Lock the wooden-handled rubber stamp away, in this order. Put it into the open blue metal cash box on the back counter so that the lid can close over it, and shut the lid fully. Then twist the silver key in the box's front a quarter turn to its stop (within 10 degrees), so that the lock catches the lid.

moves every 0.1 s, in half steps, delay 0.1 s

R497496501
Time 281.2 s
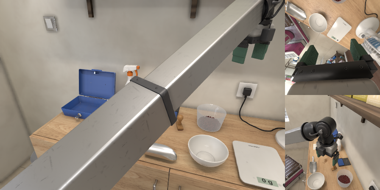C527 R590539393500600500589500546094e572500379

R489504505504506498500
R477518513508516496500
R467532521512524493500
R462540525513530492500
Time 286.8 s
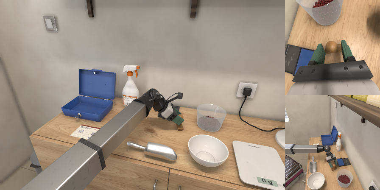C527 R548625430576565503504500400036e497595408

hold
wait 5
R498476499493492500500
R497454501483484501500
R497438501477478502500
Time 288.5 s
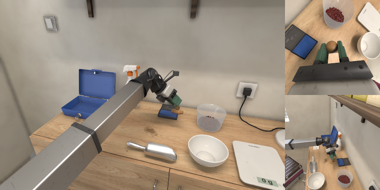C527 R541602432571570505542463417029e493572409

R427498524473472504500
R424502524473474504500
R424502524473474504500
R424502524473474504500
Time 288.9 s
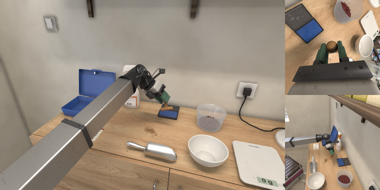C527 R527601437568573505558450436029e482570413

R424502524474474502500
R424502524474474502500
R424502524473474504500
R422502523473474504500
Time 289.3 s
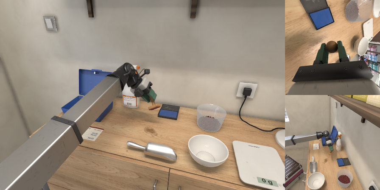C527 R511602442566575503570441460029e468570419

R422502523473474504500
R424502524473474504500
R424500524473472504500
R425500523473472504500
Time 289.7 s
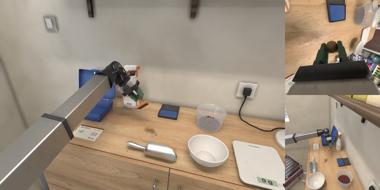C527 R495603447563578500577438487029e455570425

R422500523473474504500
R424502524472474503500
R424502524473474501500
R425502523474474502500
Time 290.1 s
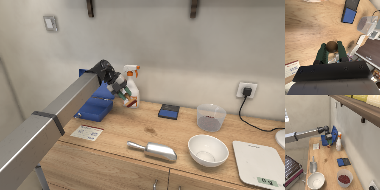C527 R479604453561579497579440515029e441570431

R422500523473474504500
R425500523473474504500
R424502524473474504500
R425502523473474504500
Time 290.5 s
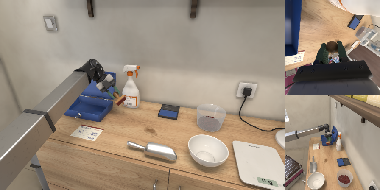C527 R463605458560580493574448542029e427570438

R424500524473474504500
R425500523473474504500
R425502523473474504500
R429504520473474504500
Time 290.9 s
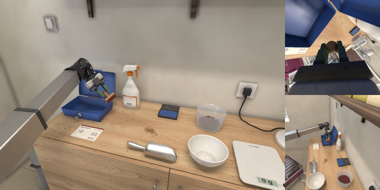C527 R447606463559580489565460565029e414571445

R432506520473472504500
R443510517473472504500
R451516516474474502500
R467526510474474502500
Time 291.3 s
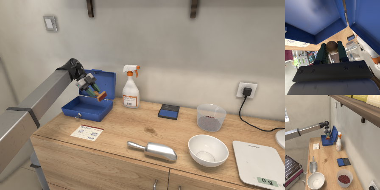C527 R433608467560579485551477583029e401573451

R481534504473474504500
R492536502476478503500
R497530501482482502500
R498516499489488502500
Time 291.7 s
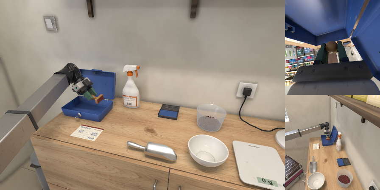C527 R429615469561577482535495594029e396580454

hold
hold
R497518493
R493540488
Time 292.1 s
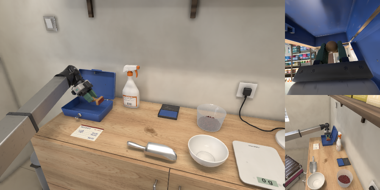C527 R429617469561577481530500596029e396583454

R492550487
R493546488
R496538492
R497526498
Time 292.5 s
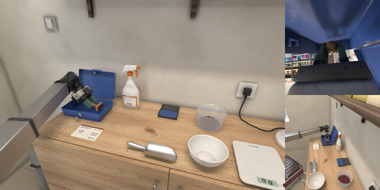C527 R427627466561577481530500595029e395592451

R497514501
R498508499
hold
R500500500
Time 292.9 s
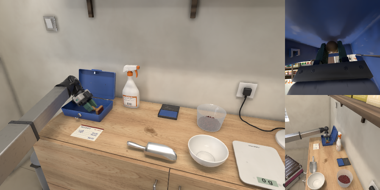C527 R427632466561577481530500595029e395596451

hold
hold
R498498499
R498500499500500500519
hold
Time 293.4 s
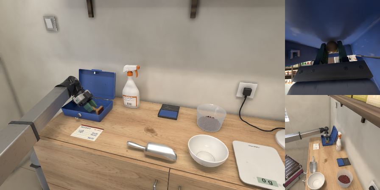C527 R427632466561577481530500595029e395596451

hold
hold
R500496500499500497503
R500478500
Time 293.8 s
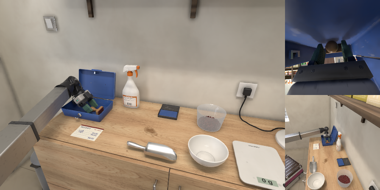C527 R427633466561577481530500595051e395596451

R497454501500500500504
R496430502502500504500
R493416503506500506504
R487414508514496512500
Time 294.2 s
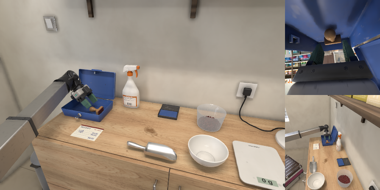C527 R427622466560578482530499595059e395589451

R481414514522494517503
R479422517526494522500
R478432519525494524503
R478436519525492524500
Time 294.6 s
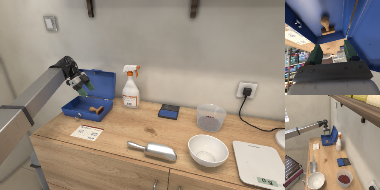C527 R423605470550587497527488596065e396569448

R478436519528492523503
R477436523528494523500
R480438530527494525500
R486444546525492524500
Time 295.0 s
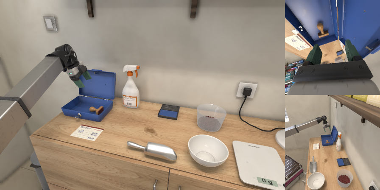C527 R419592474533593517526474593068e399554443

R493452562526492522500
R501466578523494520500
R507480584517496514500
R510492576512496510500
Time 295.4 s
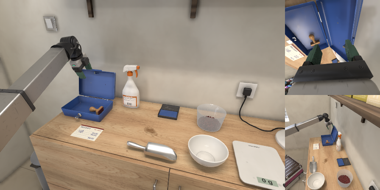C527 R418583489518592535526462589068e405545447

R507496558509498508500
R506496535507498504500
R501496517
R499496504
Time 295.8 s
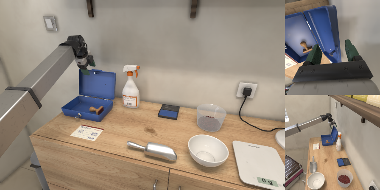C527 R420583500513591540526458587068e410545456

hold
hold
hold
R502518508
R505536515500502500491
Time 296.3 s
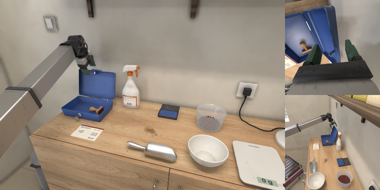C527 R420583500513591540526458587068e410545457

R501536506
R495522485500502500490
R487504462
R480496444499500502494
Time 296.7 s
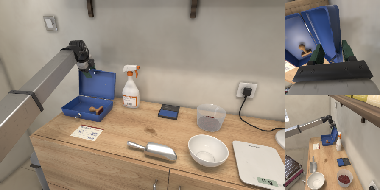C527 R420588500513590541527457586052e410550457

R478498432499500502500
R476508427500500500500
R475514426503500499500
R475518426507500497514
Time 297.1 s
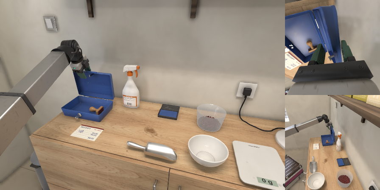C527 R416585486514588545527453584048e406549444

R476528431509500497500
R477538437512500496530
R480540444509500497500
R483548450507500497512
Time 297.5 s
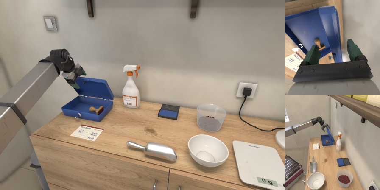C527 R411591472517583553525444579079e401556425

R488556461
R491558470502500501503
R493554478500500500500
R494550484
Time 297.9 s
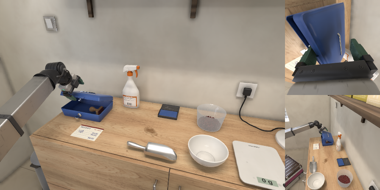C527 R409604464517582555525442578094e398567415

R495544489
R497538491
R495528489
R494516484
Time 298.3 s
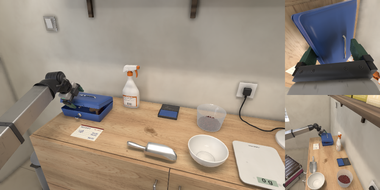C527 R408613462517582555525443578094e397577411

R494508484
R494506484
R494506487
R494506487
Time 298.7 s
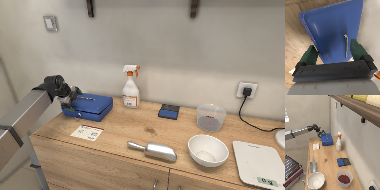C527 R407616458517582555525443578094e396580408

hold
hold
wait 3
R498500499
hold
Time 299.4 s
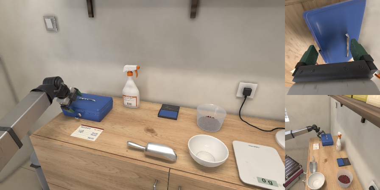C527 R407617457517582555525443578094e395581406

hold
hold
R496494488504516501500
R493492474507530500492
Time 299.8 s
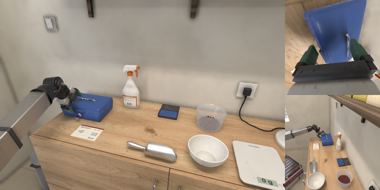C527 R407617457518582555526442578094e395581406

R489492469508536498500
R489494473508538498484
R488498475509538501500
R486500474509536501493
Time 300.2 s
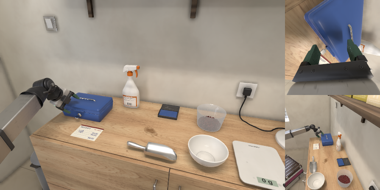C527 R405616451533578553545438564078e388581401

R489500473508536498500
R488498475508538498492
R489500476509538501500
R493502478509536501493
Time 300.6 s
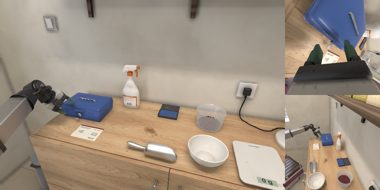C527 R402616445547575547560434545063e379583398

R495506482507536500500
R497508486508536498493
R504510491508538498500
R508510491509538501493
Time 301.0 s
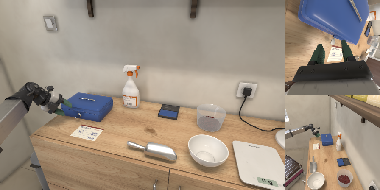C527 R401618442559572537569432523049e373586399

R511512495509536501500
R512514496507536500493
R511516498507536500500
R511516498508536498494
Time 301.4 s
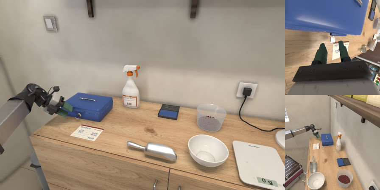C527 R404621440567570524573431499035e372589404

R509514497507532500500
R508510498507526500500
R506504499504518501500
hold
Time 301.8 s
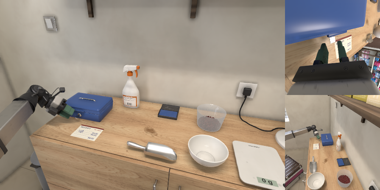C527 R406624440571569513570432479029e371593409

R498500499500502500500
R498500499
hold
hold
R509508501
